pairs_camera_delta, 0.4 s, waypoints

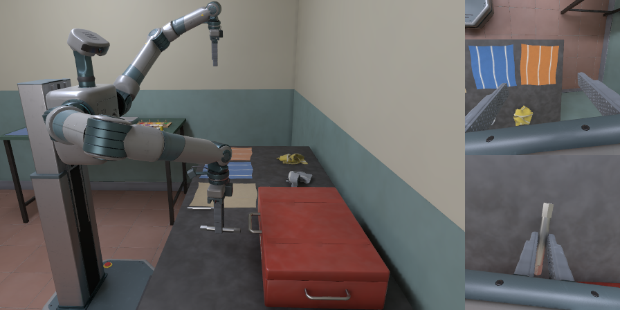R -43 242 1061, 1 95 31, 15 -31 94, 17. L -98 -519 1750, -1 86 50, -10 -50 86, 128. Base. Camera 625, -1 -95 -31

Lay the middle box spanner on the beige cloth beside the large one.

R: position x=-15 y=-43 z=+130 rotation rx=+0.3 ry=+27.6 rz=+9.0 grip=-17 | L: position x=+1 y=+1 z=+1 rotation rx=+0.0 ry=+0.0 rz=+0.1 | base forward=+0 left=+0 turn_left=+0.0
